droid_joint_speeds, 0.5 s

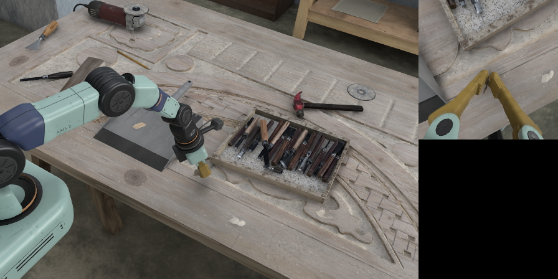R joints 17 76 62 -18 24 36, 479 -161 692, 27 -21 -94, -62 -78 0, 2. Torso joints 649. Camera -173 -496 1488, 65 33 -68, 50 -86 7

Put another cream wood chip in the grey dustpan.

[-0.03, -0.06, 0.05, 0.08, 0.00, 0.01, 1.00, 0.000]
